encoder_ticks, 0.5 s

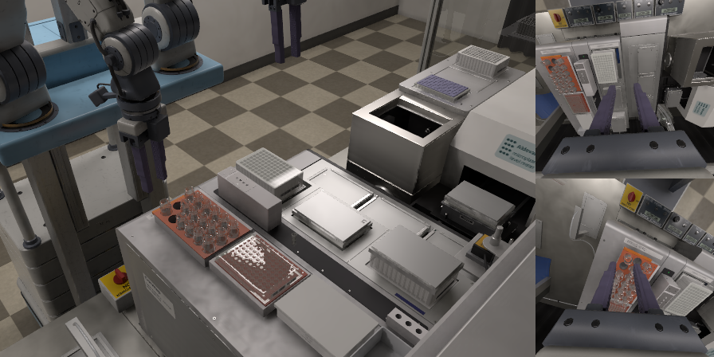R joints -17 15 124 0 40 -3, 605 -87 1136, 1 0 -100, -34 94 0, 31. L joints 8 0 110 1 64 -8, 623 228 1288, 11 0 -99, 0 100 0, 32. Torso joints 868. Camera 1256 -410 1672, -58 54 -61, 68 73 0
1858,2221,3459,2048,2508,2011,31,2135,2046,3303,2058,2774,1957,32,868

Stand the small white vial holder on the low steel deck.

1891,2159,3453,2047,2578,1979,31,2032,2219,3242,2040,2527,2070,32,868
